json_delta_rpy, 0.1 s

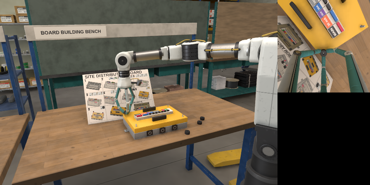R 671 43 76, 0 0 -100, 7 100 0, 19, tips 0 -17 199, 14 8 198, -13 7 199. Base. Camera -21 723 497, 63 -72 -30, -76 -65 -3

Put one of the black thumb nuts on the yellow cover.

{"arm": {"position": {"x": -0.6, "y": -0.2, "z": -0.1}, "rotation": {"roll": -0.4, "pitch": 0.2, "yaw": -5.7}, "grip": 0.03}}
